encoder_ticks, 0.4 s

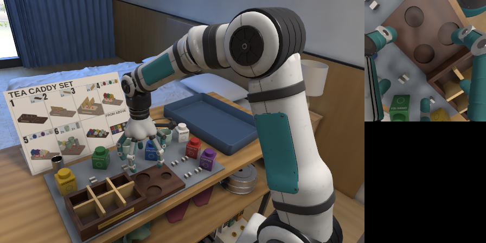R joints 10 21 103 -1 61 -81, 546 -94 122, -10 0 -99, 31 95 -4, 120, tips 0 -71 147, 64 -21 147, 39 54 147, -39 54 147, -64 -21 147. Torso joints 605. Camera 89 378 651, 48 -72 -51, -80 -59 8
2166,2284,3225,2032,2747,1123,120,0,-71,147,64,-21,147,39,54,147,-39,54,147,-64,-21,147,605

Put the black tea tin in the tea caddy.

2287,2275,3237,2022,2703,1012,90,0,-58,147,47,-16,147,28,39,146,-28,39,146,-46,-15,146,605
